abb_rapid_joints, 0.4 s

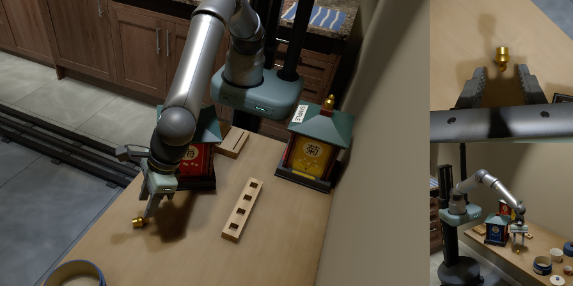R joints -2 50 7 72 -26 48 65, 727 22 73, 23 -22 -95, -69 -73 0, 42. Torso joints 495. Camera 1120 321 686, -71 -27 -65, -41 91 8
MoveAbsJ [-2.5,49.7,6.6,72.4,-25.7,48.5,65.2], vmax, fine, tool0;
g_MoveTo 41.5;
Set_torso [494.8];

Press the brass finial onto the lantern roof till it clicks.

MoveAbsJ [-4.7,51.6,3.8,72.5,-26.3,47.1,71.0], vmax, fine, tool0;
